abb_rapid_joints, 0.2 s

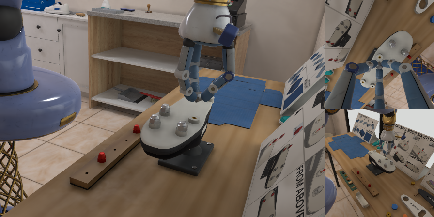R joints 28 35 38 81 -22 72 -172, 574 -31 186, -1 0 -100, -100 -7 1, 12, tips 0 -14 145, 12 7 146, -13 7 146. Torso joints 493. Base. Camera 703 -518 356, -34 86 -38, 91 40 8
MoveAbsJ [28.0,35.5,37.9,81.0,-22.0,71.6,-172.3], vmax, fine, tool0;
g_MoveTo 12.5;
Set_thumb [0.0,-14.2,145.2];
Set_index [11.9,6.6,145.7];
Set_middle [-13.2,6.8,145.7];
Set_torso [492.8];
Set_base [0.0,0.0,0.0];

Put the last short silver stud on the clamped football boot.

MoveAbsJ [28.0,35.4,37.8,81.4,-22.2,71.0,-172.2], vmax, fine, tool0;
g_MoveTo 0.0;
Set_thumb [0.0,-11.7,144.2];
Set_index [6.8,4.4,143.6];
Set_middle [-7.3,4.4,143.4];
Set_base [0.2,-0.2,0.0];
